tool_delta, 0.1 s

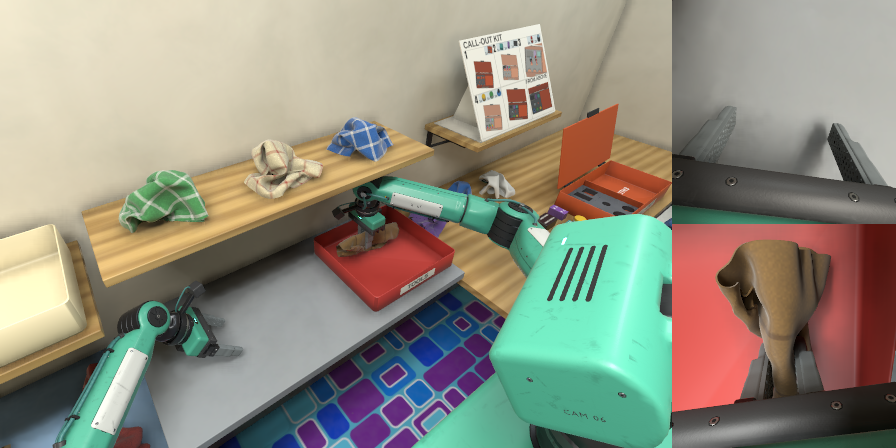R 83 728 854, 0 100 5, -59 -4 81, 19. L -260 739 528, 54 75 39, 60 -1 -80, 90. Base. Camera 1605, 0 61 79, 100 1 0

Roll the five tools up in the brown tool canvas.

R500500500508501500493 L500500500500500500500 B500500500
